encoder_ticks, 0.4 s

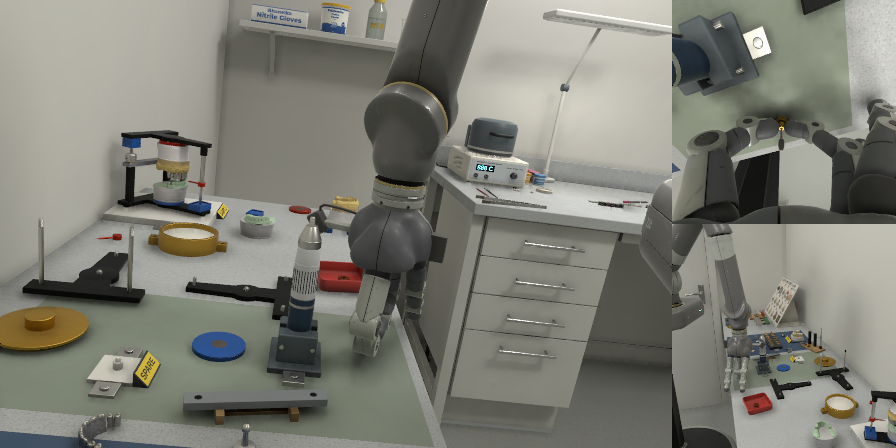R joints 19 36 2 135 -13 11 80, 407 -109 872, 0 -1 -100, 0 -100 1, 6, tips 0 -19 158, 30 112 167, 0 11 160, -30 113 167. Torso joints 852. Camera 293 502 1181, 28 -92 -26, -94 -32 13
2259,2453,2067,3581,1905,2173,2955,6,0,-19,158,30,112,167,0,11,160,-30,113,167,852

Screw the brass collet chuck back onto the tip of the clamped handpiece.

2261,2439,2070,3584,1904,2187,2949,0,0,-15,157,30,116,164,0,5,157,-30,118,163,852
